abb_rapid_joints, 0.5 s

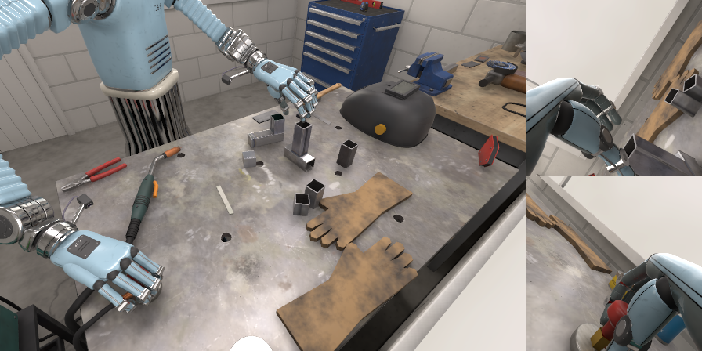R joints -34 78 -9 75 49 25 34, 328 -643 41, 30 -6 -95, 94 -17 31, 47, tips 13 21 126, 22 84 124, 6 84 127, -11 90 122, -28 93 106. L joints 48 13 -52 98 1 -58 26, 556 -172 171, 45 5 -89, -65 70 -29, 70, tips 16 -46 128, 24 -132 128, 7 -132 127, -11 -134 122, -28 -136 106. Torso joints 499. Camera 568 -826 534, -10 72 -68, 99 16 2
T_ROB_R: MoveAbsJ [-33.7,77.6,-9.4,75.3,49.0,25.5,33.7], vmax, fine, tool0;
T_ROB_R: g_MoveTo 47.0;
T_ROB_R: Set_thumb [13.4,20.8,126.1];
T_ROB_R: Set_index [22.3,84.4,124.3];
T_ROB_R: Set_middle [5.7,84.2,127.5];
T_ROB_R: Set_ring [-11.2,89.7,122.4];
T_ROB_R: Set_little [-27.9,93.1,106.0];
T_ROB_L: MoveAbsJ [47.9,13.0,-52.0,98.3,1.1,-57.9,25.6], vmax, fine, tool0;
T_ROB_L: g_MoveTo 69.5;
T_ROB_L: Set_thumb [16.2,-46.0,127.9];
T_ROB_L: Set_index [24.5,-131.9,127.8];
T_ROB_L: Set_middle [6.5,-132.1,127.5];
T_ROB_L: Set_ring [-11.3,-133.6,122.0];
T_ROB_L: Set_little [-27.8,-135.6,106.2];
Set_torso [499.0];

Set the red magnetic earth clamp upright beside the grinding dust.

T_ROB_R: MoveAbsJ [-33.8,77.5,-9.2,75.4,49.1,25.3,33.4], vmax, fine, tool0;
T_ROB_R: g_MoveTo 44.6;
T_ROB_R: Set_thumb [12.8,16.8,124.3];
T_ROB_R: Set_index [21.7,78.1,117.2];
T_ROB_R: Set_middle [5.4,79.7,119.8];
T_ROB_R: Set_ring [-11.2,89.8,122.3];
T_ROB_R: Set_little [-27.8,93.0,105.9];
T_ROB_L: MoveAbsJ [47.9,13.0,-52.0,98.4,1.1,-57.9,25.6], vmax, fine, tool0;
T_ROB_L: g_MoveTo 69.8;
T_ROB_L: Set_thumb [16.3,-46.1,127.8];
T_ROB_L: Set_index [24.4,-132.1,127.8];
T_ROB_L: Set_middle [6.6,-132.1,127.6];
T_ROB_L: Set_ring [-11.3,-133.4,122.1];
T_ROB_L: Set_little [-27.8,-135.6,106.1];
